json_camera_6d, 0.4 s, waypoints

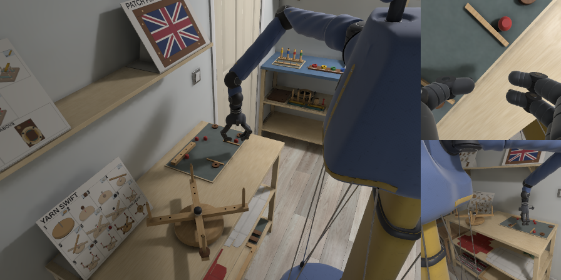R 145 -2 1757, 5 82 58, 99 -13 10, 46, tips 0 -35 159, 15 34 160, -15 34 160. Base. Camera 1112, -4 -82 -58
{"arm": {"position": [0.145, -0.002, 1.757], "rotation": [-0.156, -0.562, 0.812, 0.986, -0.133, 0.098], "gripper": 0.046, "thumb": [0.000, -0.035, 0.159], "index": [0.015, 0.034, 0.160], "middle": [-0.015, 0.034, 0.160]}, "base": [0.000, 0.000, 0.000]}

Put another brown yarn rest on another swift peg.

{"arm": {"position": [0.182, -0.051, 1.913], "rotation": [-0.157, -0.561, 0.813, 0.986, -0.133, 0.098], "gripper": 0.046, "thumb": [0.000, -0.035, 0.159], "index": [0.015, 0.034, 0.160], "middle": [-0.015, 0.034, 0.160]}, "base": [0.000, 0.000, 0.000]}
